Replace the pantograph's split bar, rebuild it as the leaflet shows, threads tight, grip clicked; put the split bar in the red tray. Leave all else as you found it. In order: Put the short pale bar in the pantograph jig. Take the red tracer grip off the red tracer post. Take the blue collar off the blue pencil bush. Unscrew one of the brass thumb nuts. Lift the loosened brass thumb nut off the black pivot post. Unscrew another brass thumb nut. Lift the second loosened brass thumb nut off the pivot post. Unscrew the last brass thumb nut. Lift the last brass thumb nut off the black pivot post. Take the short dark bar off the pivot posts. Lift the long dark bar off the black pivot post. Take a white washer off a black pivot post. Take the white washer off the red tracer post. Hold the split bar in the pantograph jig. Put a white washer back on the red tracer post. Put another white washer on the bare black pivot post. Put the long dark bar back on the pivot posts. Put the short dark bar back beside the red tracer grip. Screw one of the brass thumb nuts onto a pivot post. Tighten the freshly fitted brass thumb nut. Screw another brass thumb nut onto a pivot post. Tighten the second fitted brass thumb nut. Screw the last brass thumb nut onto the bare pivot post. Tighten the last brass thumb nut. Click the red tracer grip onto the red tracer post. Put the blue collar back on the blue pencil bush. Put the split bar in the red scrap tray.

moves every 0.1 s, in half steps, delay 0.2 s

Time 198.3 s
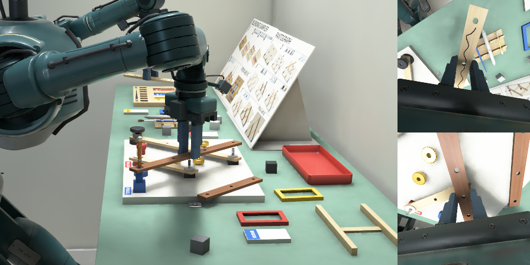C513 R495593589500600501571501429025e487524516 L467572704499600501556500583024e404547731

R498512501
R498510501
R500508500
hold
hold
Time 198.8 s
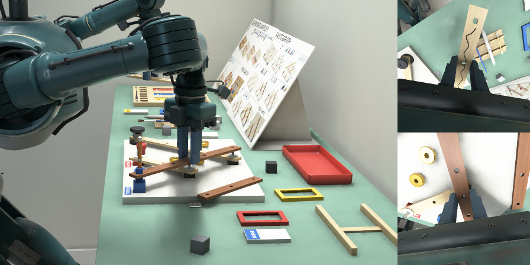C513 R495596589500600501571501429025e488526516 L467572704499600501556500583024e404547731

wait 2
R500502500
R500504500
R500506500498500501500
R500508500
R500510500
R500508500
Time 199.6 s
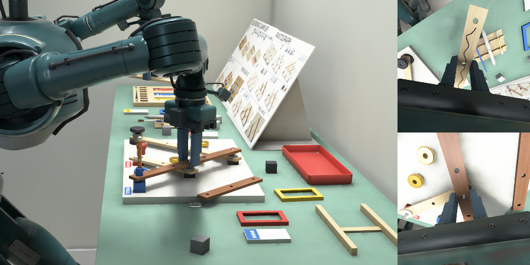C513 R495597589500600500571501429025e488526516 L467572704499600501556500583024e404547731

hold
hold
hold
R500502500500500500513
hold
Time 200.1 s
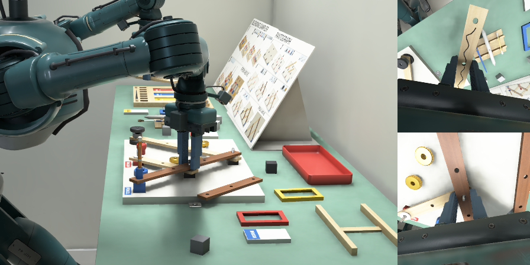C513 R495598589499600500571501429025e488527517 L467572704499600501556500583024e404547731

R500500500
hold
R500496500
R500484500
R503470497
